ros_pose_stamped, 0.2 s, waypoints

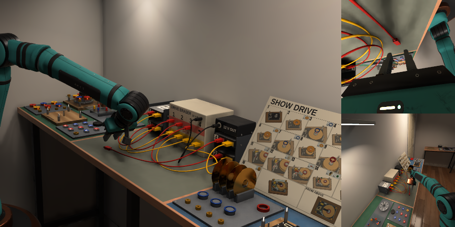R 318 -523 56, 21 69 -69, -96 29 0, 31. Camera -761 -1619 576, 77 58 -27, 61 -79 3
pose: {position: {x: 0.3183, y: -0.5231, z: 0.0559}, orientation: {x: -0.549, y: 0.739, z: 0.233, w: 0.314}}
gripper: {position: 0.0314}

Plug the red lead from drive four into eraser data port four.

pose: {position: {x: 0.3218, y: -0.5121, z: 0.0166}, orientation: {x: -0.560, y: 0.732, z: 0.238, w: 0.306}}
